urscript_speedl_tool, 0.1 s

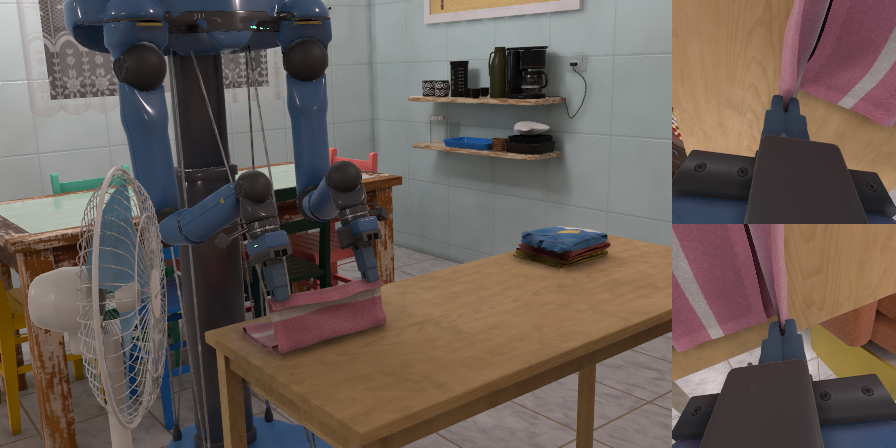R -131 454 1380, 21 93 -30, 53 -37 -76, 4. L 54 458 1497, 22 93 -30, -53 37 76, 4. Base. Camera 1348, -1 22 98, 100 4 0

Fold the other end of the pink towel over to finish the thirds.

speedl(in_tool([0.002, -0.128, -0.021, -0.26, 0.02, 0.01]), a=5) # right
rq_move(255) # right
speedl(in_tool([0.001, 0.120, -0.015, 0.30, 0.01, -0.01]), a=5) # left
rq_move(255) # left
set_base([0.000, 0.000, 0.00])
